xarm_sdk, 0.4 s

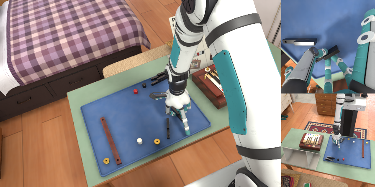R 521 -52 30, 0 0 -100, 20 -98 0, 16, tips 0 -15 147, 113 -37 129, 9 13 147, -10 14 146, -113 -37 129. Base. Camera 46 195 826, 63 -14 -77, -36 -92 -13
arm.set_servo_cartesian([521.4, -51.9, 30.1, -179.8, 0.1, 11.5])
arm.set_gripper_position(87)
arm.move_thumb(0.0, -15.3, 146.9)
arm.move_index(113.1, -36.6, 128.8)
arm.move_middle(9.3, 13.0, 146.8)
arm.move_ring(-10.0, 13.7, 146.4)
arm.move_little(-113.0, -36.5, 129.0)
base.move(0.0, 0.0, 0.0)

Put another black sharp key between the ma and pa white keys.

arm.set_gripper_position(0)
arm.move_thumb(0.0, -13.4, 146.2)
arm.move_index(113.2, -36.9, 129.1)
arm.move_middle(8.1, 10.6, 146.1)
arm.move_ring(-6.0, 8.7, 146.4)
arm.move_little(-112.9, -36.4, 129.4)
